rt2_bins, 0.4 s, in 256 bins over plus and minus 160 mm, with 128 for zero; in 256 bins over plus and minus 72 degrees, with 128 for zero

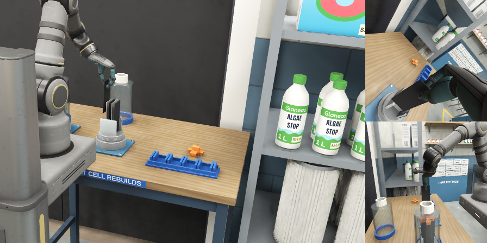R 431 -20 233, 0 -7 -100, 0 -100 7, 0, tips 13 34 104, 17 44 106, 3 44 105. Base. Camera -861 -577 657, 91 19 -37, 24 -97 8

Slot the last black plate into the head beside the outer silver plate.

0 123 127 127 128 128 128 254 128 128 128 128 128 128 128 128 128 128 128 128
